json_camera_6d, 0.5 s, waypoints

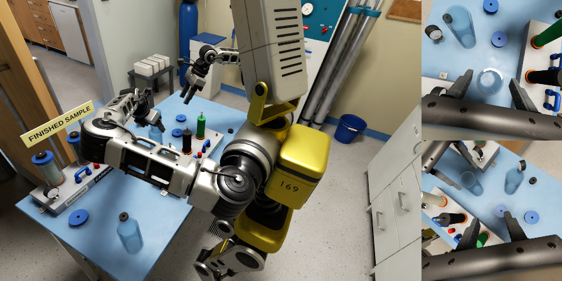R -115 -187 950, -51 75 42, -37 -63 68, 48. L -237 -60 910, 14 40 90, 88 36 -30, 72. Base. Camera 717, 8 -75 -66
{"right": {"position": [-0.115, -0.187, 0.950], "rotation": [-0.779, -0.187, -0.599, -0.371, -0.632, 0.680], "gripper": 0.048}, "left": {"position": [-0.237, -0.060, 0.910], "rotation": [0.444, -0.843, 0.303, 0.884, 0.357, -0.300], "gripper": 0.072}, "base": [0.000, 0.000, 0.000]}

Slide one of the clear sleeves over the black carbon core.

{"right": {"position": [-0.115, -0.187, 0.949], "rotation": [-0.779, -0.187, -0.599, -0.371, -0.632, 0.680], "gripper": 0.048}, "left": {"position": [-0.240, -0.039, 0.927], "rotation": [0.441, -0.844, 0.304, 0.886, 0.356, -0.296], "gripper": 0.072}, "base": [0.000, 0.000, 0.000]}
